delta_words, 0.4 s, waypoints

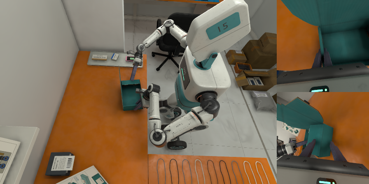R 0 976 747, -24 56 -79, -8 80 59, 64. L 32 1016 511, -42 90 -6, -13 0 99, 9. Base. Camera 1793, 5 84 54, 100 -5 0

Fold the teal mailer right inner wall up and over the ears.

R right 3 down 19 near 10 tipaway 16 cw 2 tipleft 4 open 3 L away 1 tipaway 1 close 9 B500500500
